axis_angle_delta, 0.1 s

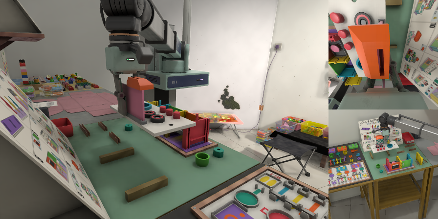R 649 -585 143, 0 0 -100, 1 -100 0, 10. Camera 1064 -766 269, -79 54 -28, 56 83 1

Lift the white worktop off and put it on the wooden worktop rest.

position: 2.6 -5.1 -1.5; rotation: -0.73 -0.68 0.06 0.2; gripper: 0.0
